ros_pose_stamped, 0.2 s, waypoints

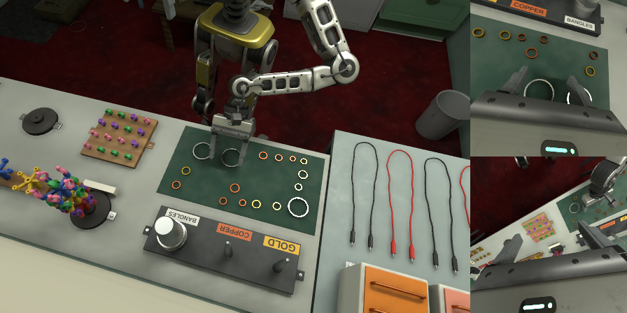R 402 35 401, 0 0 -100, 0 100 0, 110. L 481 273 50, 69 18 -70, 26 -97 0, 77. Base. Camera 799 484 759, -42 -24 -88, -51 86 1
right_pose: {position: {x: 0.4020, y: 0.0346, z: 0.4008}, orientation: {x: 0.000, y: -1.000, z: 0.000, w: 0.000}}
right_gripper: {position: 0.1100}
left_pose: {position: {x: 0.4808, y: 0.2731, z: 0.0499}, orientation: {x: -0.915, y: -0.120, z: -0.381, w: 0.050}}
left_gripper: {position: 0.0768}
base: {forward: 0.0000, left: 0.0000, turn_left: 0.000}

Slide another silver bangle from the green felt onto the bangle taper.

right_pose: {position: {x: 0.4021, y: 0.0346, z: 0.4006}, orientation: {x: 0.000, y: -1.000, z: 0.000, w: 0.000}}
left_pose: {position: {x: 0.4562, y: 0.2739, z: 0.0380}, orientation: {x: -0.915, y: -0.122, z: -0.380, w: 0.050}}
base: {forward: 0.0001, left: 0.0000, turn_left: 0.000}
